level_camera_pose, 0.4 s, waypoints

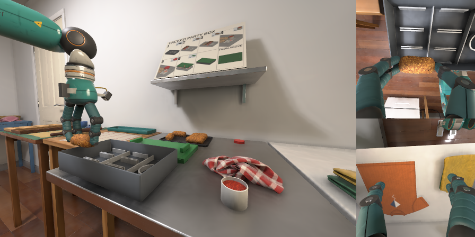R 566 -74 -29, 0 100 0, -91 0 40, 126, tips 0 -75 146, 12 74 147, -12 74 147. L -251 71 310, -2 100 0, 91 2 -42, 69, tips 0 47 145, 12 -39 146, -12 -40 146. Base. Head 24 4. Camera 162, 0 7 100, 100 0 0
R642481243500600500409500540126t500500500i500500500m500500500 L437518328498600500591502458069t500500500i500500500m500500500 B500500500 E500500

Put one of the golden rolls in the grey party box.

L437520328498600500591501458054t500493501i500506500m500503500
